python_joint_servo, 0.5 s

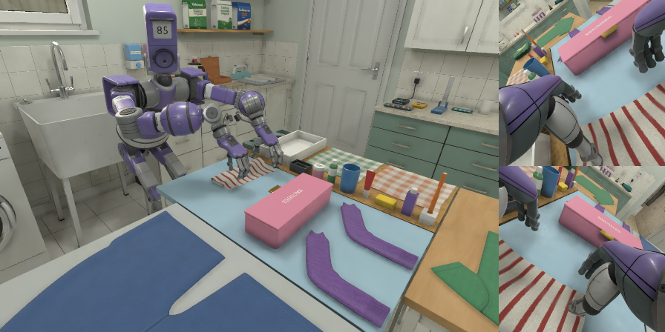R joints 121 27 -78 76 59 -73 50, 694 -92 62, -3 5 -100, 100 1 -3, 50, tips 15 14 125, 21 79 126, 4 79 125, -12 79 122. L joints 118 19 -72 69 54 -77 47, 702 54 61, -5 -4 -100, -100 2 5, 96, tips 15 12 123, 21 -106 124, 4 -108 125, -12 -107 122. Torso joints 271. Base. Camera 1329 -759 542, -59 68 -45, 75 66 3
right.servo_j([2.112, 0.475, -1.358, 1.326, 1.025, -1.270, 0.879])
right.gripper.move(0.050)
right.move_thumb(0.015, 0.014, 0.125)
right.move_index(0.021, 0.079, 0.126)
right.move_middle(0.004, 0.079, 0.125)
right.move_ring(-0.012, 0.079, 0.122)
left.servo_j([2.063, 0.331, -1.251, 1.203, 0.942, -1.335, 0.824])
left.gripper.move(0.096)
left.move_thumb(0.015, 0.012, 0.123)
left.move_index(0.021, -0.106, 0.124)
left.move_middle(0.004, -0.108, 0.125)
left.move_ring(-0.012, -0.107, 0.122)
torso.move(0.271)
base.move(0.000, 0.000, 0.000)

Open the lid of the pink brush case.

right.servo_j([2.012, 0.704, -1.321, 1.672, 0.880, -0.973, 0.940])
right.gripper.move(0.051)
right.move_thumb(0.015, 0.014, 0.124)
right.move_index(0.021, 0.079, 0.125)
right.move_ring(-0.013, 0.079, 0.122)
left.servo_j([1.997, 0.430, -1.248, 1.567, 0.646, -1.204, 1.078])
left.move_thumb(0.016, 0.013, 0.124)
left.move_middle(0.004, -0.106, 0.125)
